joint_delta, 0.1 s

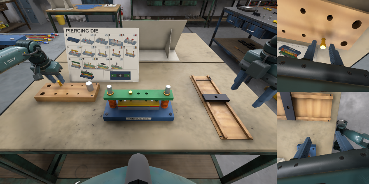R joints 104 72 -88 114 -79 103 -62, 388 -331 211, 0 0 -100, -96 -26 0, 68. L joints 83 44 -87 49 -94 71 5, 638 425 69, 26 0 -97, 1 100 0, 36. Torso joints 366. Base. Head 0 43. Camera 112 0 479, 73 0 -68, 0 -100 0

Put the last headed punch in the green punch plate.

L500500500500500500500466 B500500500
